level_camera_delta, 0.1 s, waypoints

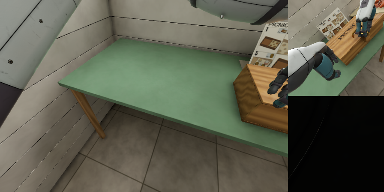R 640 285 168, -11 99 3, -97 -11 22, 30, tips 22 33 153, 30 83 155, 6 83 154. L 370 224 216, 0 100 0, -63 0 -77, 30, tips 21 -32 153, 30 -83 155, 6 -83 154. Base. Camera 441, 0 72 69, 100 0 0

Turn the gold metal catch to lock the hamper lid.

R500460490499501500499t500500500i500500500m500500500 L500500500500501500501t500500500i500501500m500500500 B500500500
